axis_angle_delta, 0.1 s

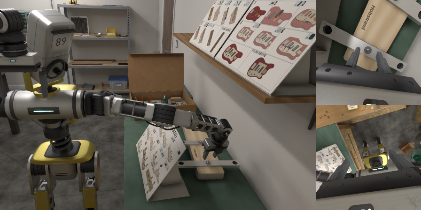R 278 21 512, 0 0 -100, 0 -100 0, 110. L 104 728 98, -30 -6 -95, -19 98 0, 46. Base. Camera 958 341 783, -90 12 -42, 12 99 4

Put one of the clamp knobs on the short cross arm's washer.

right position: 0.0 0.0 0.0
left position: 0.0 0.0 0.3; rotation: -0.78 0.61 0.14 0.5
base: 0.0 0.0 0.0
